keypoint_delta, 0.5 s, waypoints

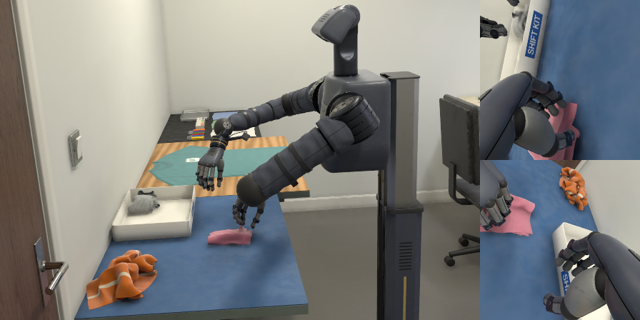R -125 628 1990, -3 100 -8, -45 -9 -89, 42, tips 15 19 124, 21 76 125, 4 76 125, -13 75 121, -28 77 109. L -13 717 1836, -28 92 -28, 76 3 -65, 30, tips 15 -25 124, 22 -72 127, 4 -68 125, -12 -68 122, -28 -70 109. Base. Camera 748, -1 26 97, 100 6 0

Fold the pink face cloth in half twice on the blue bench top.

R501500499497499497501500505t500500500i500500500m500498500r500500500l500500500 L498480491513503497492502515t500508500i500496499m500492500r500491500l500491500 B500500500
